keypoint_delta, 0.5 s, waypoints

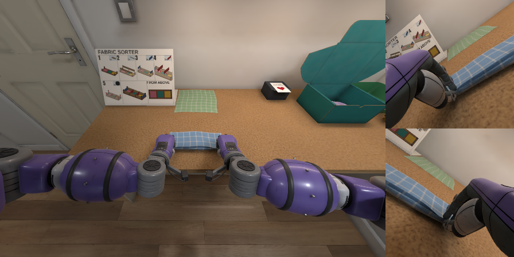R 112 444 312, 0 90 43, 1 -43 90, 0, tips 16 44 123, 21 58 125, 4 58 125, -12 53 122. L -86 443 313, 0 90 43, -1 43 -90, 0, tips 16 -44 122, 21 -58 125, 4 -58 125, -12 -54 122. Base. Head 0 46. Camera 464, 0 72 70, 100 0 0

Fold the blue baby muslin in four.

R500498504500509481500491519t499485502i500505500m499506500r500510500 L500498504500509481500491519t499515502i500494500m500494501r500490500 B500500500 E500501
